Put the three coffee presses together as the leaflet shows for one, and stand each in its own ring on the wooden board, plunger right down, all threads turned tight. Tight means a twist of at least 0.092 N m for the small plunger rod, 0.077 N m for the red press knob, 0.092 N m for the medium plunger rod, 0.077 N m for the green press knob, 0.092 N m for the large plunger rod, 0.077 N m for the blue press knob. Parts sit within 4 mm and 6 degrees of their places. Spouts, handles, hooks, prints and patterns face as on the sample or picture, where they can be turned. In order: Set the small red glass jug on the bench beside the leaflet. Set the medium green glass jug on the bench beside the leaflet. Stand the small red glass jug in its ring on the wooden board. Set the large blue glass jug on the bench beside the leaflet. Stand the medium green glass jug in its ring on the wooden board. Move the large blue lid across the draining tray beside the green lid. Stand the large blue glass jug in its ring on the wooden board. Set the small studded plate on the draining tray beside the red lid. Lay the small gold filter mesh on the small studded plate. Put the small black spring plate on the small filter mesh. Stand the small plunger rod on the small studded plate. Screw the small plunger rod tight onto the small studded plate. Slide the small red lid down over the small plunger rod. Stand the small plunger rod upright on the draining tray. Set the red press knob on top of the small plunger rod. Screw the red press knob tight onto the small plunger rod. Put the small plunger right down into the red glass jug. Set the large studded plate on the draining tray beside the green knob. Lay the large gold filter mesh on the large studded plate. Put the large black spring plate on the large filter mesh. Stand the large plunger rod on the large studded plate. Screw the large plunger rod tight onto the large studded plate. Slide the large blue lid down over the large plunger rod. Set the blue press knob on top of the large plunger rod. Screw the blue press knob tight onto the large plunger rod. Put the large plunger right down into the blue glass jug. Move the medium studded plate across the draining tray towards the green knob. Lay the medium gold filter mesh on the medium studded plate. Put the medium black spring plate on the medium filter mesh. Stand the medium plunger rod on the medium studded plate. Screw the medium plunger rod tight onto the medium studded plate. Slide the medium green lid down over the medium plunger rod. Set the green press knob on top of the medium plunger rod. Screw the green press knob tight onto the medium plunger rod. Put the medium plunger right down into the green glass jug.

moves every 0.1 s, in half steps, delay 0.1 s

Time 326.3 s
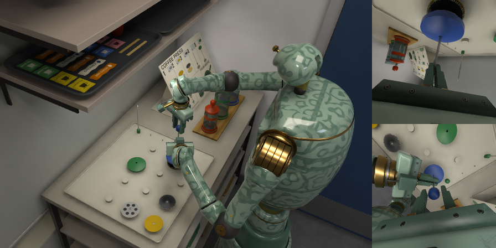C543 R505748503500600500427500569035e557713548 L505767506491547588401500490005e553767405

R502500499500454500500
hold
hold
R501498502500502500486
hold
